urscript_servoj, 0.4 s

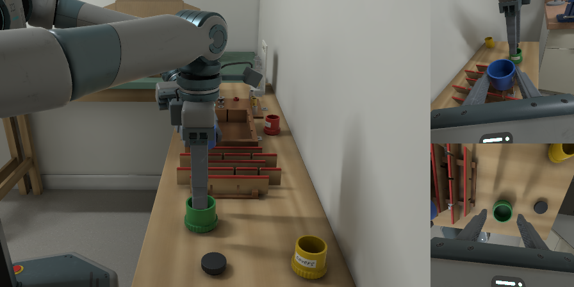R joints 83 82 -82 116 -90 92 -132, 464 -503 71, 0 0 -100, -25 -97 0, 74. L joints 74 5 -92 100 -129 26 25, 506 -333 92, 8 -91 -41, -100 -9 0, 58. Torso joints 681. Base. Camera 338 -1086 427, 23 88 -41, 97 -25 0
servoj([1.4514, 1.4299, -1.4298, 2.0184, -1.5792, 1.5984, -2.3039]) # right
rq_move(107) # right
servoj([1.2869, 0.0813, -1.5991, 1.7446, -2.2598, 0.4542, 0.4388]) # left
rq_move(139) # left
set_torso([0.681])
set_base([0.000, 0.000, 0.0000])

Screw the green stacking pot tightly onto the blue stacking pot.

servoj([1.4269, 1.4308, -1.4427, 2.0162, -1.5996, 1.5672, -2.3065]) # right
rq_move(150) # left
set_base([0.000, 0.000, 0.0001])
